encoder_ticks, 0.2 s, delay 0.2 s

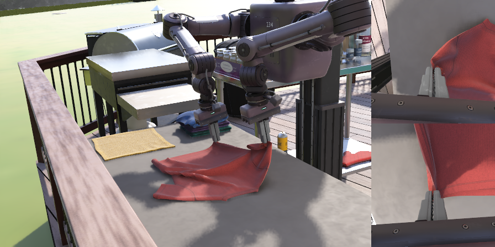R joints 96 15 -114 107 -67 9 91, 343 -18 847, -18 0 -98, 98 0 -18, 2. L joints 123 62 -131 133 -76 12 65, 308 256 921, -18 0 -98, 98 0 -18, 2. Torso joints 719. Base. Camera 991 1312 1375, -35 -89 -30, -92 39 -7
3137,2215,753,3267,1290,2148,3087,2,3444,2758,555,3558,1183,2185,2787,2,719,0,0,2048

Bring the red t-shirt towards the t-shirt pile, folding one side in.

3145,2214,747,3237,1294,2188,3061,0,3419,2706,566,3486,1188,2221,2762,0,720,0,0,2048
